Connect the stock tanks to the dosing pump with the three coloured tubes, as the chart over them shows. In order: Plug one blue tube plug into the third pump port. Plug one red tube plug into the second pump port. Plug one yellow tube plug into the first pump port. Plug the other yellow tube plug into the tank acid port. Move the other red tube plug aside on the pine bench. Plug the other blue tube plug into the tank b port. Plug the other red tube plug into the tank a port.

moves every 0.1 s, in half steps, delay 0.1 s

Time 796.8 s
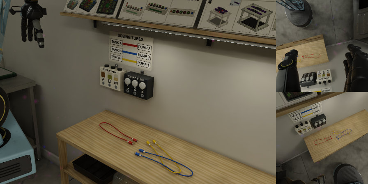C522 R376560563500600501441500580152t500408676i530590678m500590678r470590678e404462454

hold
B505500500
B518500500
B531500500
B536500500
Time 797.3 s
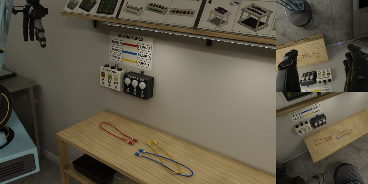C522 R384560569500600501441500580152t500408676i530590678m500590678r470590678e410461458

B530500500
B516500500
hold
hold
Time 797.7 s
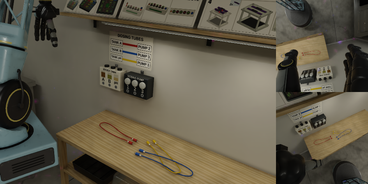C522 R388559572500600501440500580152t500408676i530590678m500590678r470590678e417462463

hold
hold
R500502500
R498510498e500512500
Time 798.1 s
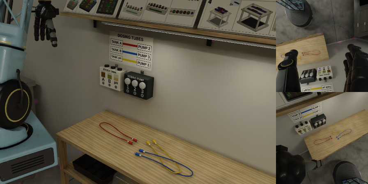C522 R389560572500600501441500580152t500408676i530590678m500590678r470590678e417462463

R500526498e500528500
R502542500e500540500
R500552500e500544502
R498550500e500544502
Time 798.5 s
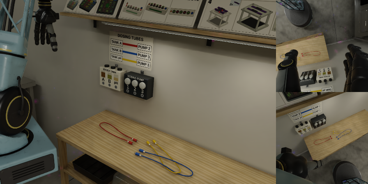C522 R389568572500600500441500580152t500408676i530590678m500590678r470590678e417469463

R500544500e500542500
R500540500e500540500
R500538498e500540498
R500540500e500542498
